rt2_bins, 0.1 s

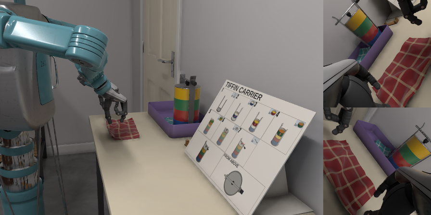R 398 -51 865, -3 -3 -100, 90 44 -4, 20, tips 15 23 125, 15 71 125, 7 44 74. L 364 160 862, 1 4 -100, -99 13 0, 21, tips 15 -22 124, 15 -72 125, 7 -43 74. Base. Camera 436 -1185 1232, 12 96 -27, 99 -12 2

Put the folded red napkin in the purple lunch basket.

0 130 126 134 127 130 137 200 128 128 128 128 128 128 128 128 128 131 126 131 131 128 114 190 128 129 128 128 128 128 128 128 128 128 128 128
